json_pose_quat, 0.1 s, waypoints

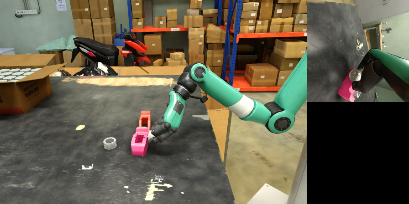R 609 -358 67, 38 -59 -71, 73 67 -16, 25, tips 22 26 153, 22 87 155, 9 56 79. Camera 1040 174 508, -58 -70 -42, -76 65 -4
{"arm": {"position": [0.609, -0.358, 0.067], "rotation": [0.308, 0.345, 0.859, -0.220], "gripper": 0.025, "thumb": [0.022, 0.026, 0.153], "index": [0.022, 0.087, 0.155], "middle": [0.009, 0.056, 0.079]}}

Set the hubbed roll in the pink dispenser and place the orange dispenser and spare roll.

{"arm": {"position": [0.614, -0.364, 0.092], "rotation": [0.304, 0.346, 0.862, -0.215], "gripper": 0.010, "thumb": [0.022, 0.030, 0.153], "index": [0.023, 0.084, 0.155], "middle": [0.009, 0.055, 0.082]}}
